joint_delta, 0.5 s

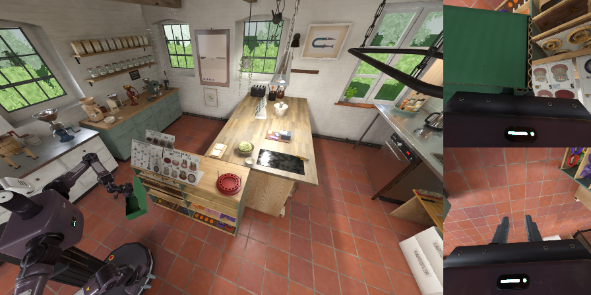R joints 98 102 -99 116 -73 -19 156, 404 -510 136, 33 -21 -92, 79 59 15, 30. L joints 87 56 -98 133 -60 -50 147, 480 139 148, 70 -9 -71, 13 99 0, 9. Torso joints 814. Base. Camera 663 -876 1226, 42 64 -64, 82 -57 -2

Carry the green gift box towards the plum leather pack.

L500501500500502501499491 B507490506
